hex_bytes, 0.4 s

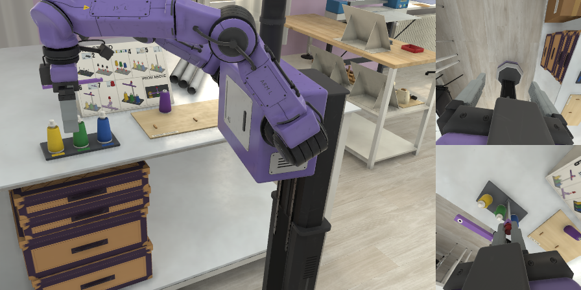R -511 524 1492, 0 100 0, 20 0 98, 15. L -299 402 848, 0 100 0, -31 0 95, 94. Base. Camera 1689, 2 48 88, 100 -4 0

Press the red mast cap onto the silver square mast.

826833854800800800FEE8007FC800800800800000800800800
